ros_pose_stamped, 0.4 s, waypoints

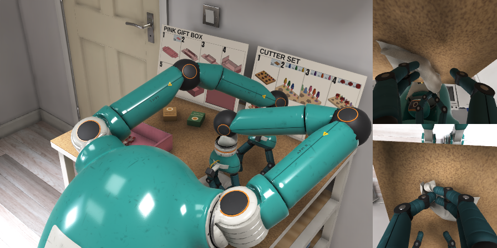R 304 -53 82, 0 0 -100, -6 100 0, 0, tips 0 -6 143, 12 6 145, -12 7 145. L 453 -56 66, -53 1 -85, 0 -100 0, 60, tips 0 39 145, 12 -38 147, -12 -38 147. Base. Camera -496 -550 897, 67 53 -53, 62 -78 0
right_pose: {position: {x: 0.3045, y: -0.0532, z: 0.0820}, orientation: {x: 0.031, y: -1.000, z: 0.000, w: 0.000}}
right_gripper: {position: 0.0000}
right_thumb: {thumb_x: 0.0000, thumb_y: -0.0061, thumb_z: 0.1431}
right_index: {index_x: 0.0115, index_y: 0.0057, index_z: 0.1450}
right_middle: {middle_x: -0.0115, middle_y: 0.0067, middle_z: 0.1453}
left_pose: {position: {x: 0.4532, y: -0.0564, z: 0.0663}, orientation: {x: -0.962, y: 0.000, z: 0.274, w: 0.003}}
left_gripper: {position: 0.0603}
left_thumb: {thumb_x: 0.0000, thumb_y: 0.0391, thumb_z: 0.1454}
left_index: {index_x: 0.0115, index_y: -0.0383, index_z: 0.1467}
left_middle: {middle_x: -0.0115, middle_y: -0.0383, middle_z: 0.1466}
base: {forward: 0.0000, left: 0.0000, turn_left: 0.000}

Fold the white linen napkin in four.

right_pose: {position: {x: 0.3103, y: -0.0606, z: 0.0717}, orientation: {x: 0.031, y: -1.000, z: 0.000, w: 0.000}}
right_thumb: {thumb_x: 0.0000, thumb_y: 0.0042, thumb_z: 0.1380}
right_index: {index_x: 0.0115, index_y: -0.0039, index_z: 0.1407}
right_middle: {middle_x: -0.0115, middle_y: -0.0028, middle_z: 0.1411}
left_pose: {position: {x: 0.4563, y: -0.0484, z: 0.0713}, orientation: {x: -0.968, y: 0.009, z: 0.252, w: 0.004}}
left_gripper: {position: 0.0558}
left_thumb: {thumb_x: 0.0000, thumb_y: 0.0376, thumb_z: 0.1454}
left_index: {index_x: 0.0115, index_y: -0.0369, index_z: 0.1468}
left_middle: {middle_x: -0.0115, middle_y: -0.0369, middle_z: 0.1466}
base: {forward: 0.0000, left: -0.0001, turn_left: 0.000}
